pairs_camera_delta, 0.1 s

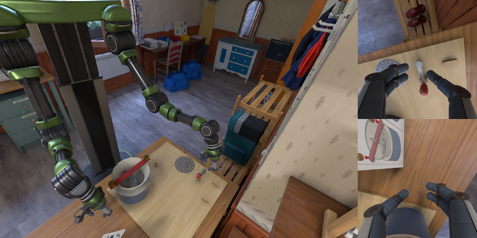R -333 391 705, -13 77 62, -96 -25 11, 35, tips 0 -27 145, 12 26 146, -12 26 146. L 153 249 924, -13 70 70, 49 66 -57, 36, tips 0 27 146, 12 -26 146, -12 -26 146. Base. Camera 1654, 7 -78 -62

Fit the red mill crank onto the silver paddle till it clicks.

R: position x=+0 y=+1 z=+1 grip=-1 thumb thumb_x=+0 thumb_y=+1 thumb_z=+0 index index_x=+0 index_y=+0 index_z=+0 middle middle_x=+0 middle_y=+0 middle_z=+0 | L: position x=-1 y=+5 z=+4 rotation rx=+0.1 ry=-0.1 rz=+0.1 grip=-1 thumb thumb_x=+0 thumb_y=-2 thumb_z=+0 index index_x=+0 index_y=+1 index_z=+0 middle middle_x=+0 middle_y=+1 middle_z=+0 | base forward=+0 left=+0 turn_left=+0.0
